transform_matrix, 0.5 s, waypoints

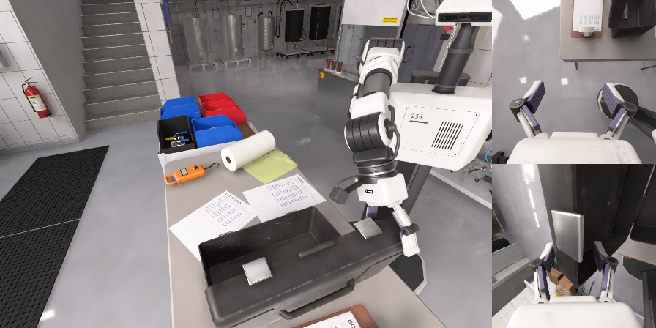R 745 -128 290, 36 40 -84, -55 -63 -54, 64. L 587 231 471, 46 -34 -82, -71 -70 -10, 96. Camera 1122 -226 683, -72 -42 -56, -47 88 -6
right matrix: 0.748 -0.555 0.364 0.745 -0.663 -0.630 0.404 -0.128 0.005 -0.544 -0.839 0.290; gripper: 0.064
left matrix: 0.542 -0.705 0.456 0.587 -0.626 -0.702 -0.341 0.231 0.561 -0.101 -0.822 0.471; gripper: 0.096

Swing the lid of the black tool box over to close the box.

right matrix: 0.746 -0.530 0.403 0.694 -0.666 -0.593 0.452 -0.184 -0.001 -0.606 -0.796 0.307
left matrix: 0.542 -0.705 0.457 0.587 -0.626 -0.702 -0.340 0.231 0.561 -0.102 -0.822 0.471
